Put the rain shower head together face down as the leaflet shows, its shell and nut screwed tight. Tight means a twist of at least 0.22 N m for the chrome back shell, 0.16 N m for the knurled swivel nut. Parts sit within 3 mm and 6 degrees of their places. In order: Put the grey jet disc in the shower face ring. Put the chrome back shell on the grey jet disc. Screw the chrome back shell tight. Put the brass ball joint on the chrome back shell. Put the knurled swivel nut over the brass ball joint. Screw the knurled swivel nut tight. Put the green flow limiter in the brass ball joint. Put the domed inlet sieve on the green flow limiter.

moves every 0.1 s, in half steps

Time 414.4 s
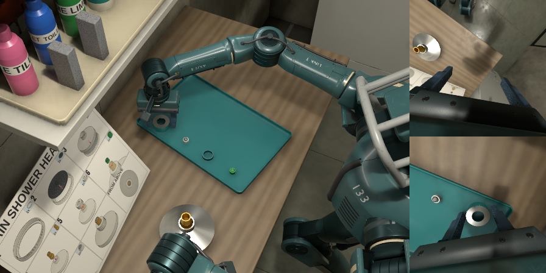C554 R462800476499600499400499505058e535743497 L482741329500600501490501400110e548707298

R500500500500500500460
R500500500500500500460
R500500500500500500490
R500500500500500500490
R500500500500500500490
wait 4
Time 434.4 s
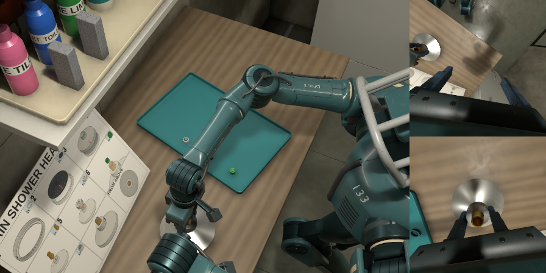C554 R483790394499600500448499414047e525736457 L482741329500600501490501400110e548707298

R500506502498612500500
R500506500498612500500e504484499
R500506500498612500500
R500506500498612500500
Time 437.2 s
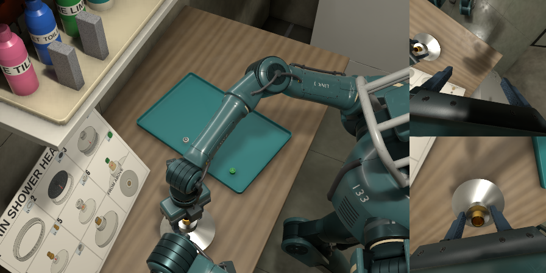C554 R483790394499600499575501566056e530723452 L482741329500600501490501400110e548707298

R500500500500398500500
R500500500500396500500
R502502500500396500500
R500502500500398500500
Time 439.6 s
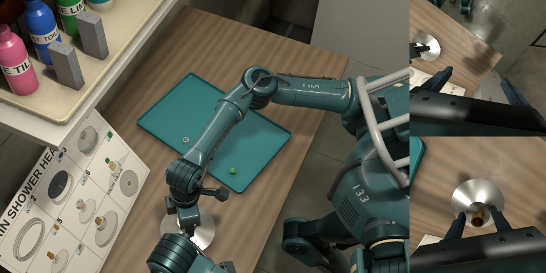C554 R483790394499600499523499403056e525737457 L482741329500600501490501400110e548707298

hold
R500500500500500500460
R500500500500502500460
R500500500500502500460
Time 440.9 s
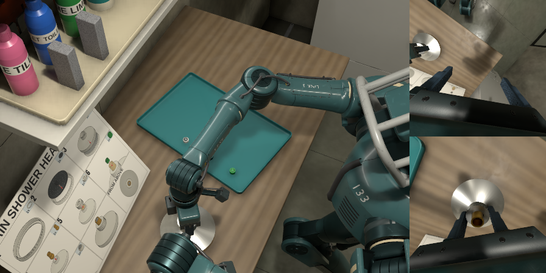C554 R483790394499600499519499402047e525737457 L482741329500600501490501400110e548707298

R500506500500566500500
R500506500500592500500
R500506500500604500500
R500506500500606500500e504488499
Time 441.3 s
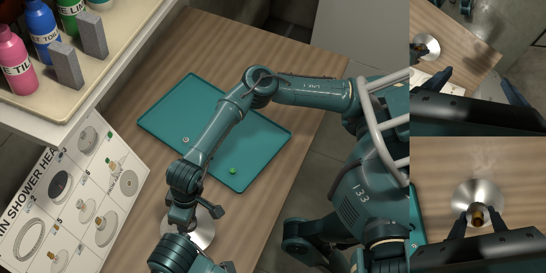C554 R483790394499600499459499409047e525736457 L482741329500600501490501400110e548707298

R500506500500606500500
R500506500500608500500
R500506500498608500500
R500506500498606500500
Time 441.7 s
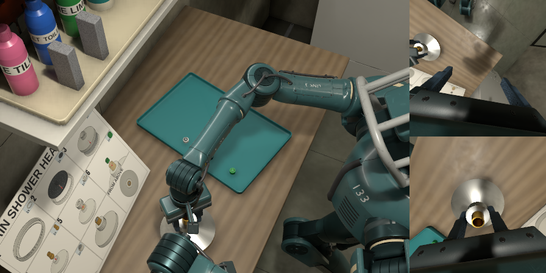C554 R483790394499600499406499465047e526734457 L482741329500600501490501400110e548707298

R500506500498606500500
R500506500500608500500e506484497
R502506502500608500500
R502506500500608500500
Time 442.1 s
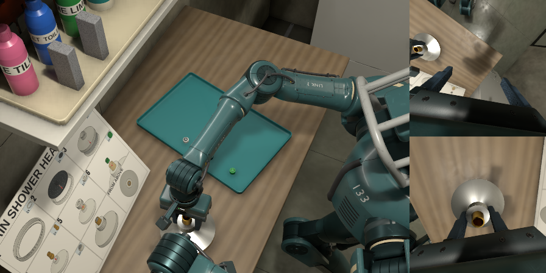C554 R483791394499600499409500541047e526731456 L482741329500600501490501400110e548707298

R502506500500606500500
R502508500500606500500
R502510500500606500500
R502510500500608500500
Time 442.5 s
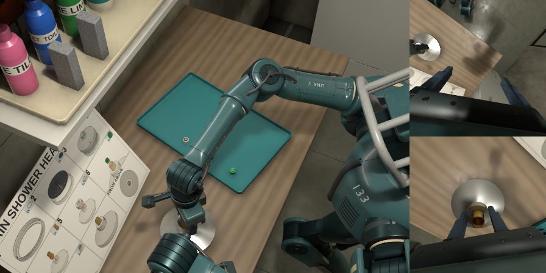C554 R483791394499600499456500590047e527728455 L482741329500600501490501400110e548707298

R502510500500608498500
R502510500498606498500e505486493
R502510500498606500500e507482491
R502510500498608500500
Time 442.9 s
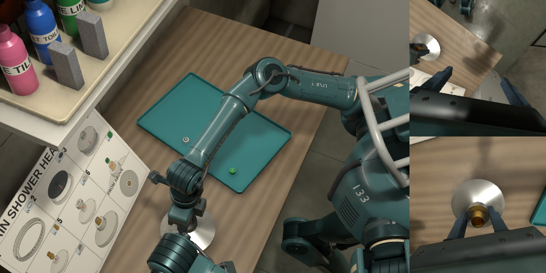C554 R483791394499600499541501591047e529725453 L482741329500600501490501400110e548707298

R502510500498608498500
R502510498498606498500
R500510498498606500500
R500510498498602500500
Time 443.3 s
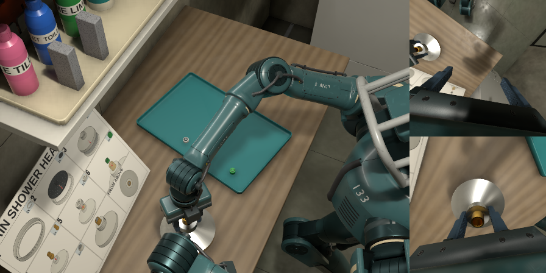C554 R483791394499600499590501544047e530722451 L482741329500600501490501400110e548707298

R500510498498576500500
R500510500500546500500
R500508500500522500500
R500508500
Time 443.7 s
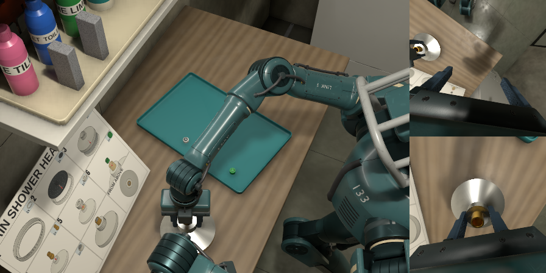C554 R483791394499600499600501498047e531720450 L482741329500600501490501400110e548707298

hold
hold
R500504500
R500500500500502500512
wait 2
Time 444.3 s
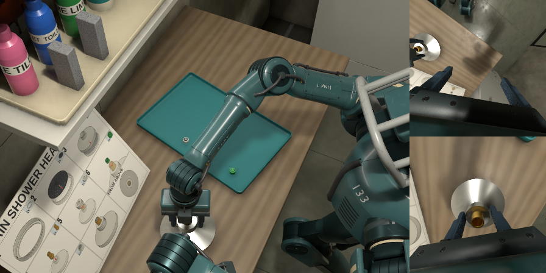C554 R483791394499600499600501497055e531720450 L482741329500600501490501400110e548707298

hold
R500496500
R500484500500496500500
R502468502500490500500
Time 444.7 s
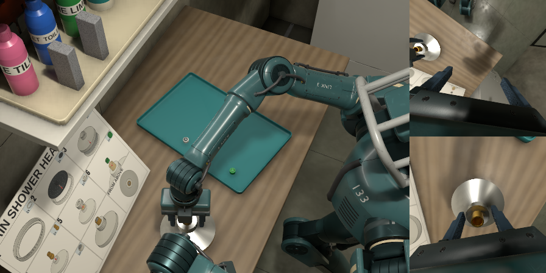C554 R483790394499600499600501498059e531719451 L482741329500600501490501400110e548707298

R508450513500488500500
R519440529500490500469
R537454555500490500500
R551478577500488500500
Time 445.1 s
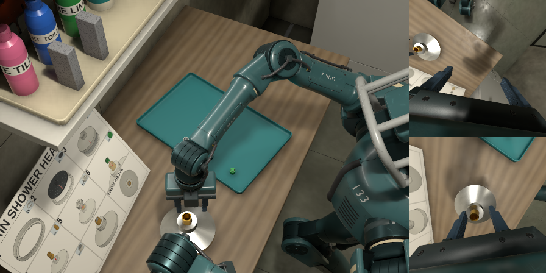C554 R486780398499600499600501505049e535712459 L482741329500600501490501400110e548707298

R557502586500488498500e533464592
R557518588500488498500
R559528586502488498500
R556534584502488500500
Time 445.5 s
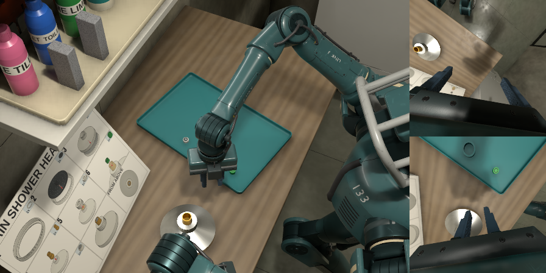C554 R498781416499600499599501514028e542706478 L482741329500600501490501400110e548707298

R554542580500490500500
R551546575500490498500
R540542558502488498500
R527536540502488500500
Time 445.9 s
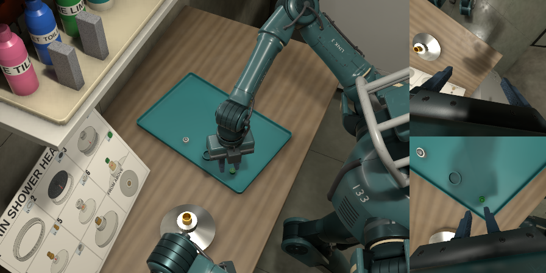C554 R510791434499600499597501524028e549708493 L482741329500600501490501400110e548707298

R515528520
R505518507
R500510500
hold
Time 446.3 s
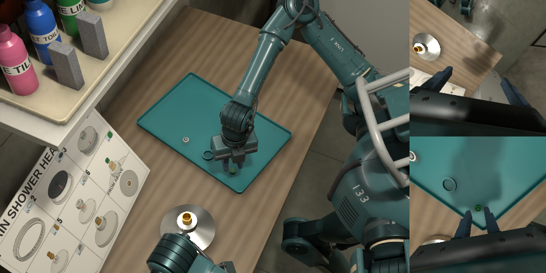C554 R512795437499600499596501527028e549709496 L482741329500600501490501400110e548707298

R500502500
hold
R500502500
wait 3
R500508502
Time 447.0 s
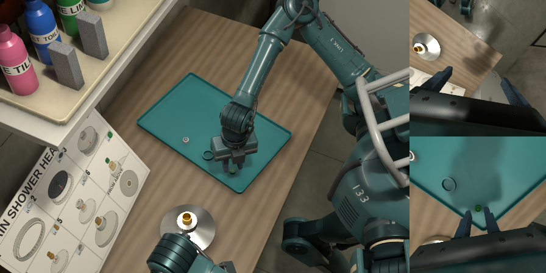C554 R512795437499600499596501526028e549710495 L482741329500600501490501400110e548707298

R500516502
R500520502
R500518502
R500512500
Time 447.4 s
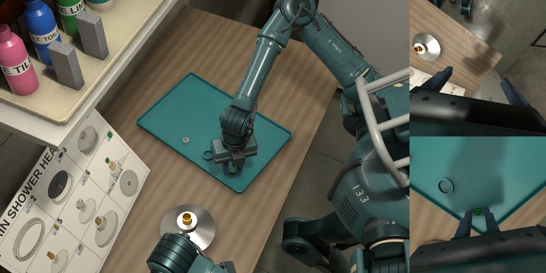C554 R512799437499600499596501526028e548711495 L482741329500600501490501400110e548707298

R500506500
hold
hold
R500500500500500500472
hold
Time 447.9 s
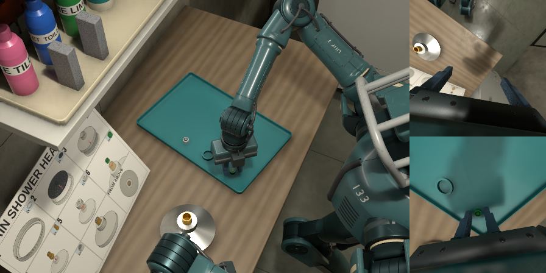C554 R512800437499600499596501526027e547711495 L482741329500600501490501400110e548707298

hold
hold
hold
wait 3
R500490500
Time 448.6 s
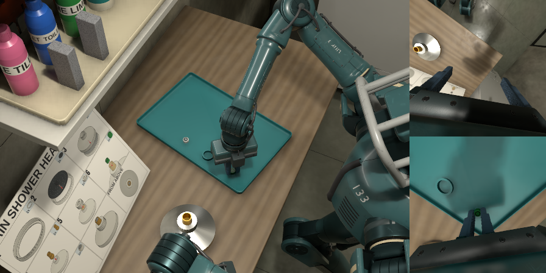C554 R512800437499600499596501526014e547711495 L482741329500600501490501400110e548707298

R500476498
R489458484
R476446465
R463446445
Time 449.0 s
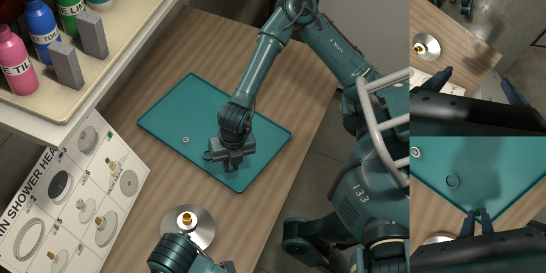C554 R509792434499600499596501526014e548709493 L482741329500600501490501400110e548707298

R454450431500498500500
R449456421
R446462420
R444466418
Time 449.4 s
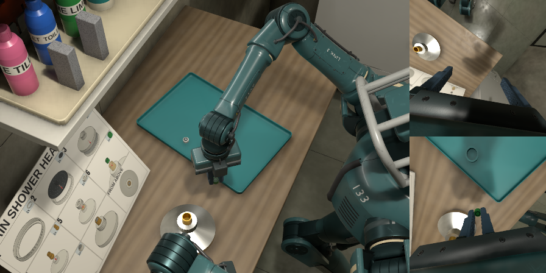C554 R499782418499600500596501527014e541708478 L482741329500600501490501400110e548707298

R444468416
R444474416
R446480420
R457492436
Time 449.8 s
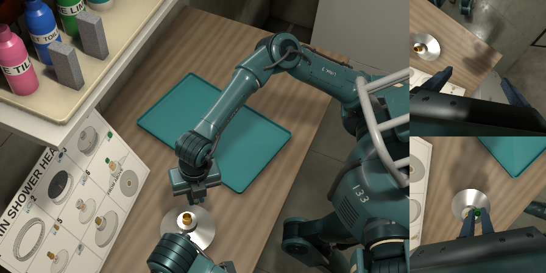C554 R487776400500600500596500527014e534713458 L482741329500600501490501400110e548707298

R470502454
R482510479
R493510493
R498508500
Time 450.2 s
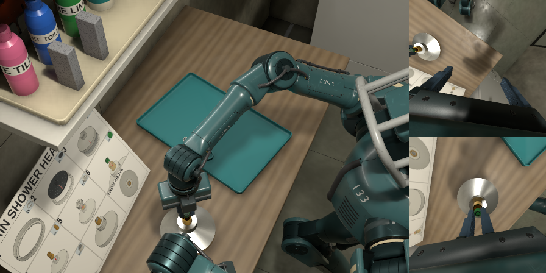C554 R483777394499600499596501527014e533717451 L482741329500600501490501400110e548707298

R500506502
R500504502
hold
hold
R500500500
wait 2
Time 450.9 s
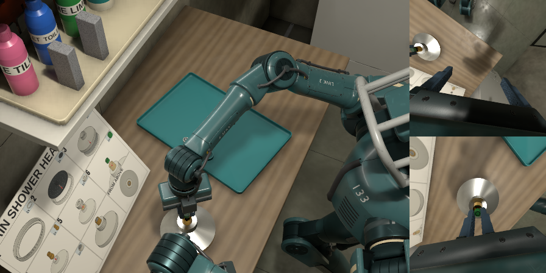C554 R483778394499600499596501527014e532717451 L482741329500600501490501400110e548707298

R500502500
R500506500
R498514502
R498516502
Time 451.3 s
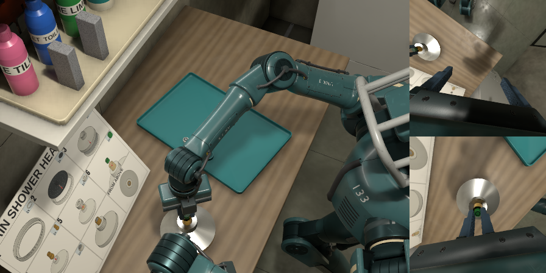C554 R483780394499600499596501527014e532717451 L482741329500600501490501400110e548707298

R500514500
R502508500500498500514
hold
R500500500500500500500
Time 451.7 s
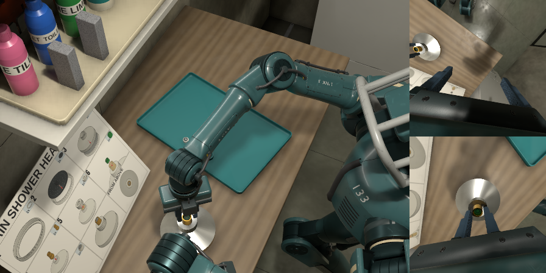C554 R483782394499600499596501528029e532718452 L482741329500600501490501400110e548707298

hold
hold
hold
R500484500
R501470504
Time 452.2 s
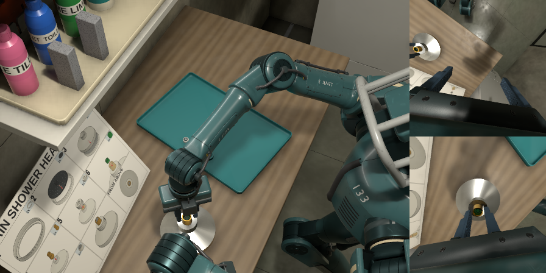C554 R483781394499600499596501528028e532718451 L482741329500600501490501400110e548707298

R500472522
R498486547
R496502576e510482561
R496512598
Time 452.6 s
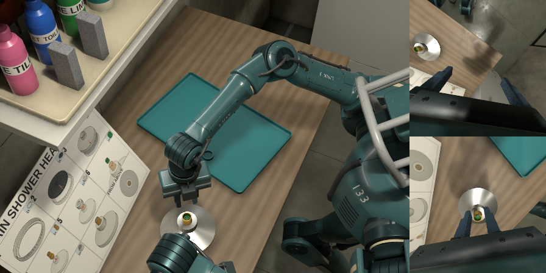C554 R483777403499600499596501528028e534714459 L482741329500600501490501400110e548707298

R496516608
R496520610500502498500
R496522610
R496524608
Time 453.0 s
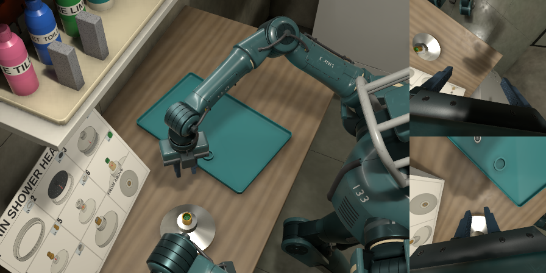C554 R481781427499600499596501527028e537714478 L482741329500600501490501400110e548707298

R496528608
R497530608
R497532606
R496532600e521532563
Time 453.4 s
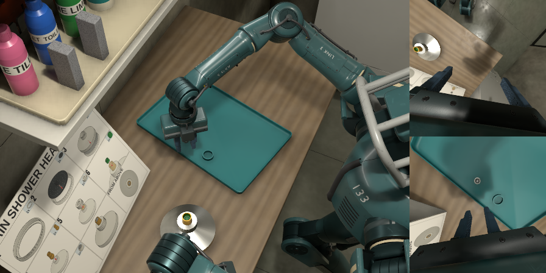C554 R480787450499600499596501527028e541718493 L482741329500600501490501400110e548707298

R497532582e517532552
R497530557e512524535
R499522529
R500516510
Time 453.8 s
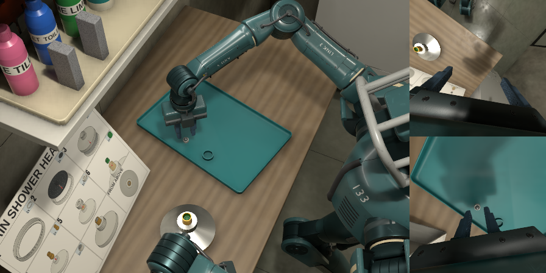C554 R480794463499600499596501527028e544723501 L482741329500600501490501400110e548707298

R500508500
R500504500
R500502500
R500502500
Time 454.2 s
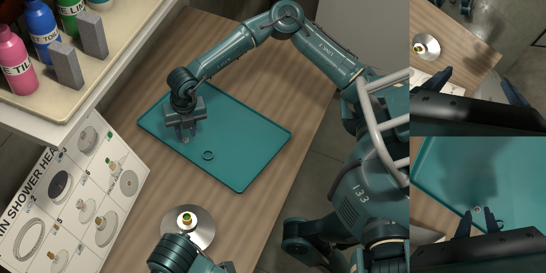C554 R480795463499600499596501527028e543724501 L482741329500600501490501400110e548707298

hold
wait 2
R500510498
R498520498
R498524498
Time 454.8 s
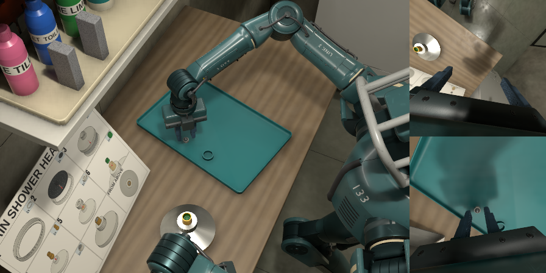C554 R480797463499600499596501527028e543725501 L482741329500600501490501400110e548707298

R500520500
R500514500
hold
R500502500
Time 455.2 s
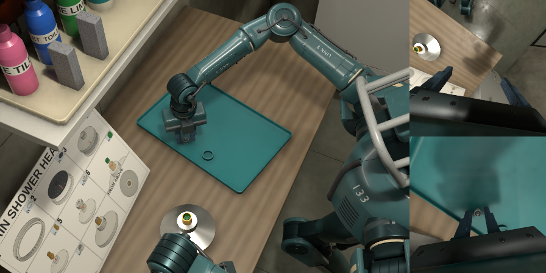C554 R479800463499600499596501527028e542726501 L482741329500600501490501400110e548707298

R500500500500500500471
hold
hold
hold
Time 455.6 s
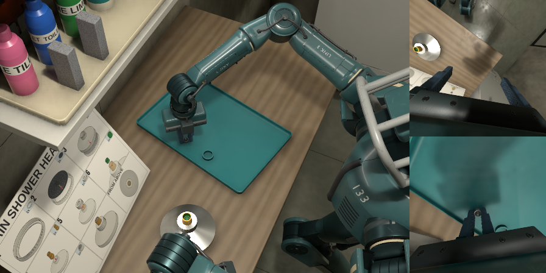C554 R479800463499600499596501527015e542726501 L482741329500600501490501400110e548707298

hold
hold
R500488500
R501474496500502500500
R500452478
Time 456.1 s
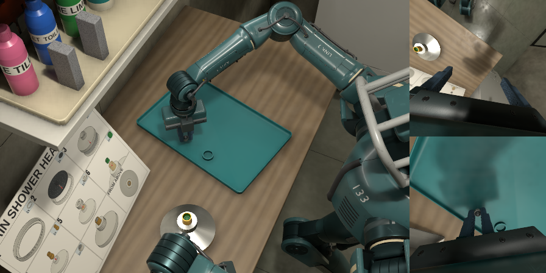C554 R480796462499600499597501526014e543725501 L482741329500600501490501400110e548707298

R502438451
R502438425
R503450406
R503460398
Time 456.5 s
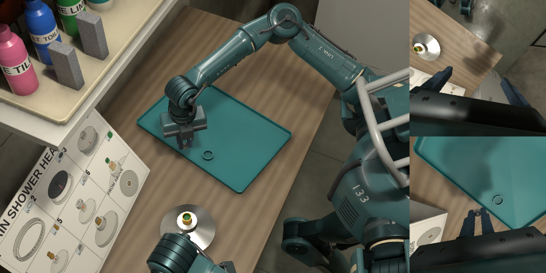C554 R480784445499600499597501526014e540719493 L482741329500600501490501400110e548707298

R505466396
R505472394500502500500
R504476392e481484422
R504480390e484488417
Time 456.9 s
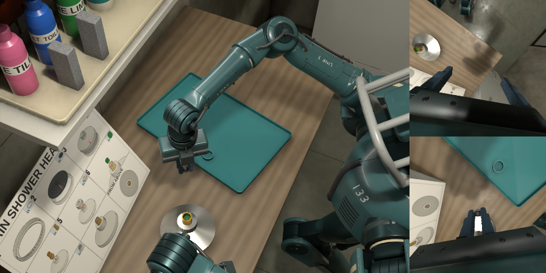C554 R481779425500600500597500525014e536716477 L482741329500600501490501400110e548707298

R504482390
R504488392
R505492396498500502500
R504502414
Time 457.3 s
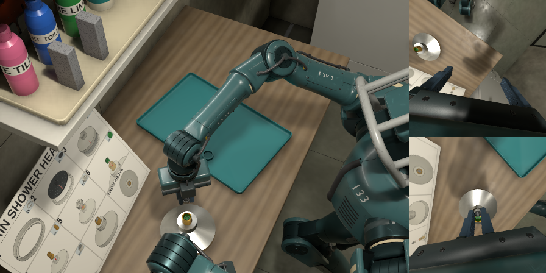C554 R483776402500600500597501525014e533716459 L482741329500600501490501400110e548707298

R502508437
R501512467500502500500
R500512490
R498508502
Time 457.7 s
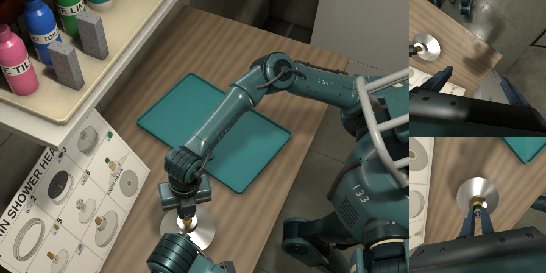C554 R483779393499600500597501524014e532718451 L482741329500600501490501400110e548707298

R498506502
hold
R500502500
hold
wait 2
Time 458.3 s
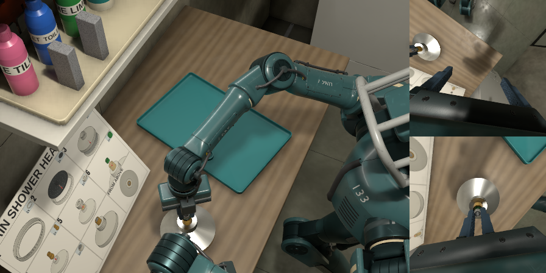C554 R483779393499600500597501524014e532718451 L482741329500600501490501400110e548707298

R502504502
R502506502
R500508502
R500512500
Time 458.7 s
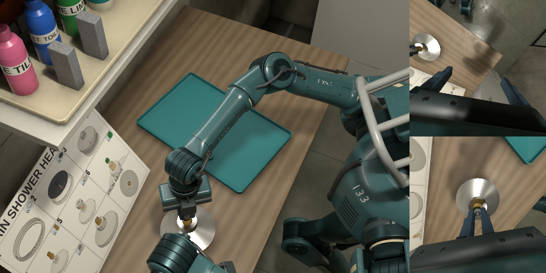C554 R483780394499600500597501524014e532719452 L482741329500600501490501400110e548707298

R500510500
R500506500500500500514
hold
hold
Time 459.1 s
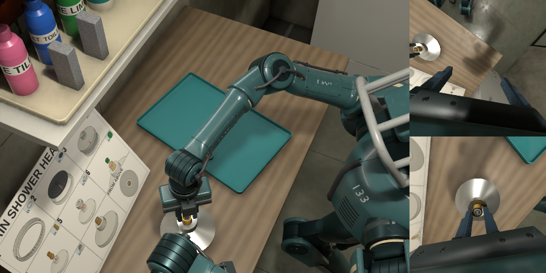C554 R483782394499600500597501524025e531719452 L482741329500600501490501400110e548707298

hold
hold
hold
R500478500500500500540
R504454501500500500540
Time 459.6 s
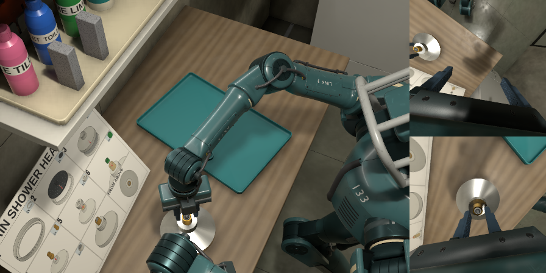C554 R483779394499600500597501524035e532719452 L482741329500600501490501400110e548707298

R518430509500500500539
R532420519
R549420526
R560430533
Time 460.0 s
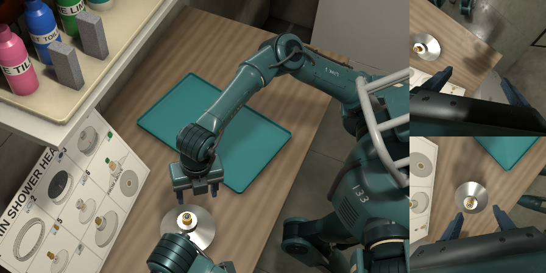C554 R491762398499600500597501524070e537710457 L482741329500600501490501400110e548707298

R556446529
R540462522
R522480511
hold
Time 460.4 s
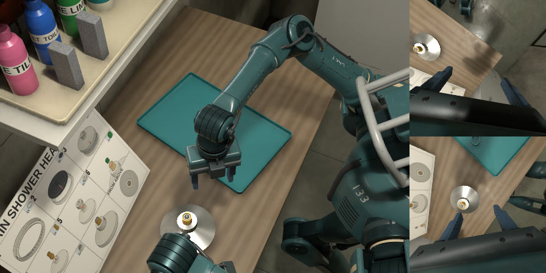C554 R499755402499600500597501524070e542703465 L482741329500600501490501400110e548707298

hold
hold
hold
hold
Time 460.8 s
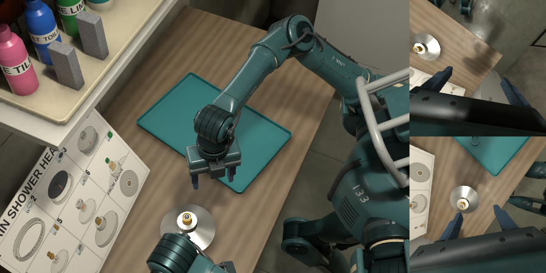C554 R499756402499600500597501524070e542703464 L482741329500600501490501400110e548707298

hold
hold
hold
